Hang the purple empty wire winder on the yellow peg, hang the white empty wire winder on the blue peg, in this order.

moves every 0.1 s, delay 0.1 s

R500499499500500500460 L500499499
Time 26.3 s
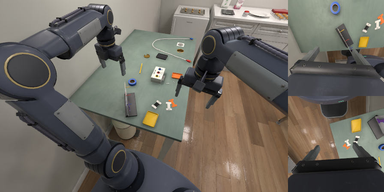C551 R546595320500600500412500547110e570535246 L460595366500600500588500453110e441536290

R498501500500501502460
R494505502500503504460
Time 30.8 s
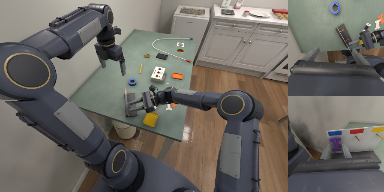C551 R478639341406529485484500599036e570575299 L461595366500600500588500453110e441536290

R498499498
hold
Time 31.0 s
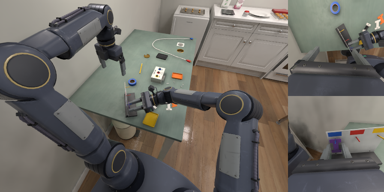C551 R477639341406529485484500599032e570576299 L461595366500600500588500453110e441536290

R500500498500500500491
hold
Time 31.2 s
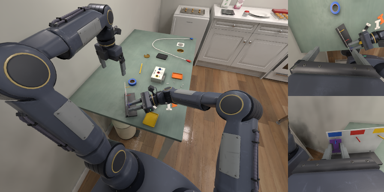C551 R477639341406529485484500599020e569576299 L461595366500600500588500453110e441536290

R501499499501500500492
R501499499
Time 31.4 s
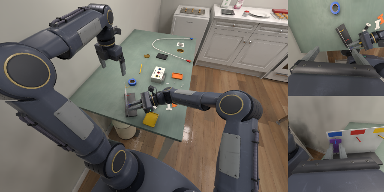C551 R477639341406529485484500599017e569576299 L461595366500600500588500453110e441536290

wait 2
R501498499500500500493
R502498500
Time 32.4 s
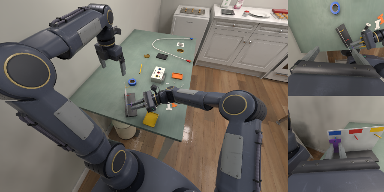C551 R480638342406529485484500599016e571575298 L461595366500600500588500453110e441536290

R510498507
R509498514
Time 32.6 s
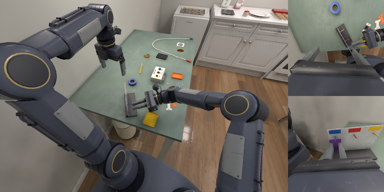C551 R483638342406529485484500599016e572575298 L461595366500600500588500453110e441536290

R506498524
R502498532
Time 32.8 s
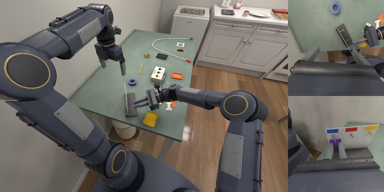C551 R485638346406529485484500599016e572576298 L461595366500600500588500453110e441536290

R498499535
R496499538500501500500
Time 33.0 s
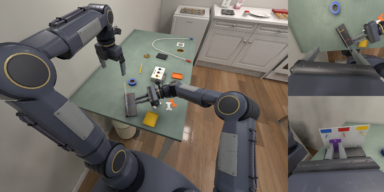C551 R485637353406529484484500599016e569580301 L460595366500600500588500453110e441536290

R494499537
R492499534
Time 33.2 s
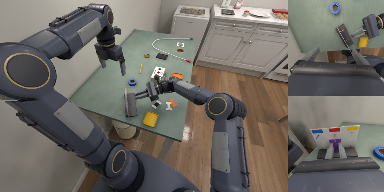C551 R484637361406530484484500599016e565586304 L461595366500600500588500453110e441536290

R491500527
R491500518
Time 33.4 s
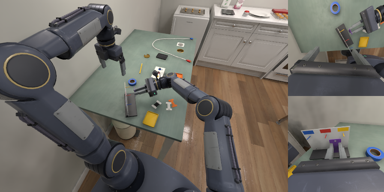C551 R482637369406530484484500599016e559594307 L461595366500600500588500453110e441536290

R492499509
R495499502
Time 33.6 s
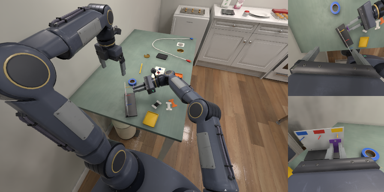C551 R480638373406530485484500599016e555600309 L461595366500600500588500453110e441536290

R498499499
hold
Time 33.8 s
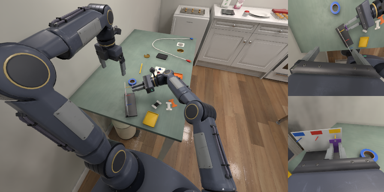C551 R479638374406530485484500599016e553602309 L461595366500600500588500453110e441536290

hold
R500499498
hold
R497499497
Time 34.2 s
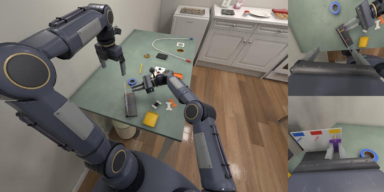C551 R479638374406529485485500599016e553602309 L461595366500600500588500453110e441536290

R494500497
R493500497
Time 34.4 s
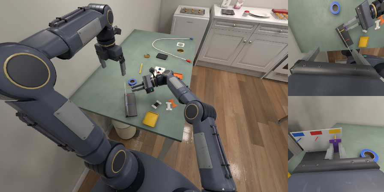C551 R478638374406529485485500599016e553602309 L461595366500600500588500453110e441536290

R494500497
R496500498
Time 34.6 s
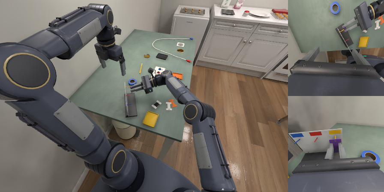C551 R477638374406529485484500599016e552602309 L461595366500600500588500453110e441536290

R496500498
R494500497
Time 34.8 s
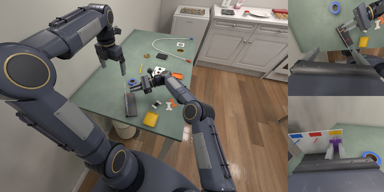C551 R476638374406529485484500599016e551602309 L461595366500600500588500453110e441536290

R492500497
R493500497
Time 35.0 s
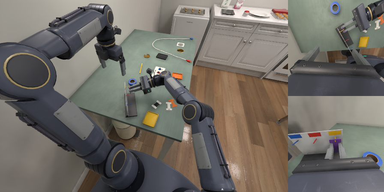C551 R474639373406529485485500599016e551602309 L461595366500600500588500453110e441536290

R495500498
R497499498
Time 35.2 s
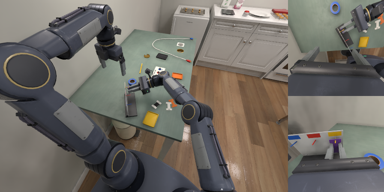C551 R472639373406529485484500599016e550602309 L461595366500600500588500453110e441536290

hold
hold
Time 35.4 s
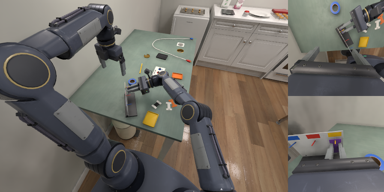C551 R472639373406529485484500599016e549602309 L461595366500600500588500453110e441536290

hold
R501499499500500500520
hold
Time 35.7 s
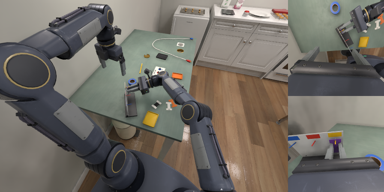C551 R472639373406529485484500599016e549602309 L461595366500600500588500453110e441536290

hold
hold
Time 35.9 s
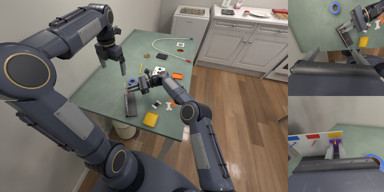C551 R472639373406529485484500599016e549602309 L461595366500600500588500453110e441536290

hold
hold
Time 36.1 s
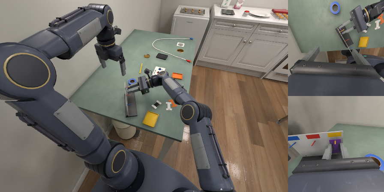C551 R472639373406529485484500599034e549602309 L461595366500600500588500453110e441536290

hold
hold
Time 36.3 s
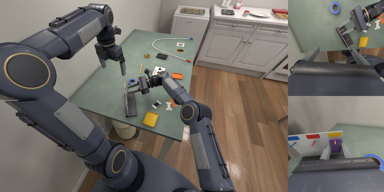C551 R472639373406529485484500599036e549602309 L461595366500600500588500453110e441536290

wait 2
R504500498500500500518
R508499499
R512499500
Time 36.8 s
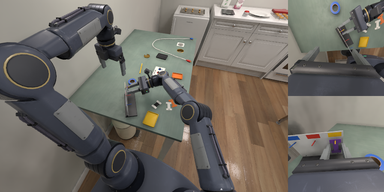C551 R472639373406529485484500599036e550602309 L461595366500600500588500453110e441536290

R514499500501500499500
R516500499505499496500
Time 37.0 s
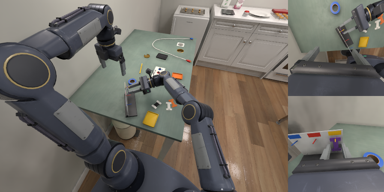C551 R475639374406529485484500599038e551602309 L461595366500600500588500453110e441536290

R518500497510497493500
R520500494513495491500
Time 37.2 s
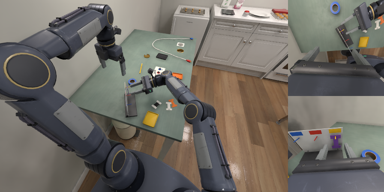C551 R478639374406532486484498599054e553600309 L461595366500600500588500453110e441536290

R522499492514494489500
R523499491514494488500
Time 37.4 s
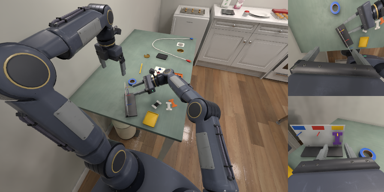C551 R482639373409540486480489597054e555596308 L461595366500600500588500453110e441536290

R523499490514493488500
R523499490514492488500
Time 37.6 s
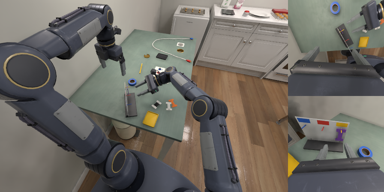C551 R487639371414549487475481595054e557589306 L461595366500600500588500453110e441536290

R522499490513492489500
R522499489513491489500
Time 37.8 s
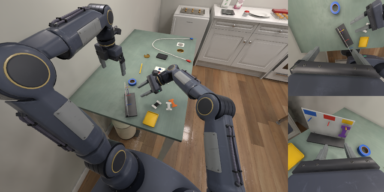C551 R492639370419558488467473591054e558583304 L461595366500600500588500453110e441536290

R522499488512490488500
R522499488511490488500
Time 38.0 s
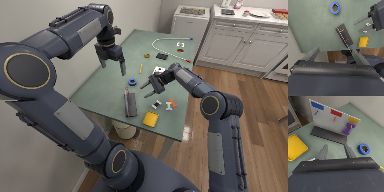C551 R497639368425565489459468585054e559578301 L461595366500600500588500453110e441536290

R522499488511490488500
R522499489511489488500
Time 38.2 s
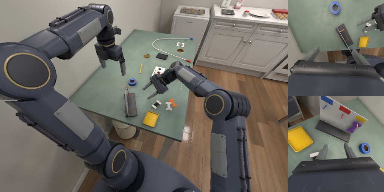C551 R502639365432573489450465579054e560573299 L461595366500600500588500453110e441536290

R522499488510489488500
R523499488510488488500
